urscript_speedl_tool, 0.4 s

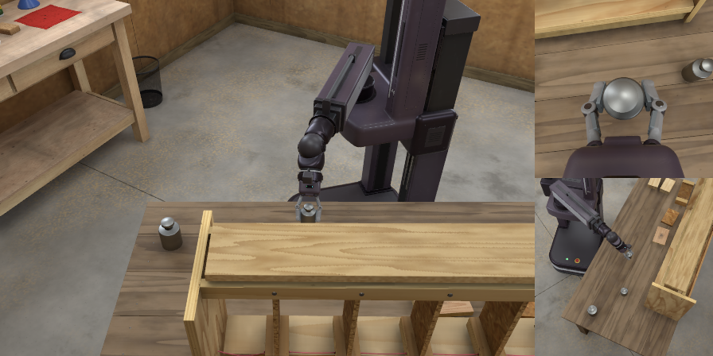R 82 948 926, -8 67 -74, -99 0 11, 40. Camera 1862, -2 65 76, 100 3 0

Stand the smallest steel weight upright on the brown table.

speedl(in_tool([-0.076, -0.002, 0.067, 0.00, 0.00, 0.00]), a=5)
rq_move(145)
